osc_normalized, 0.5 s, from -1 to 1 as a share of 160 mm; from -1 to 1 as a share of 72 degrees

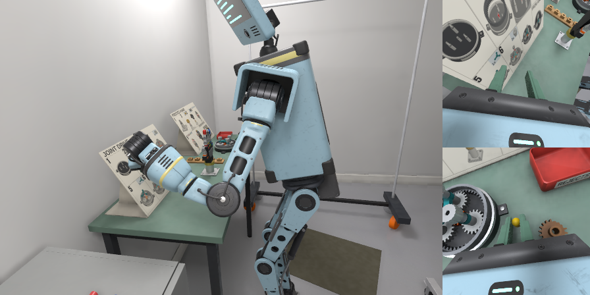R 367 -550 816, 71 1 -70, 1 -100 -1, 16. L 457 299 971, 32 -63 -71, -89 -46 0, 41. Base. Camera -102 1049 1354, 32 -89 -33, -95 -31 -7

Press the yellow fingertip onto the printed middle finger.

[-0.029, 0.282, 0.562, -0.027, 0.060, 0.173, 1.00, 0.000, 0.000, 0.000, 0.000, 0.000, 0.000, 0.26, 0.000, 0.000, 0.000]
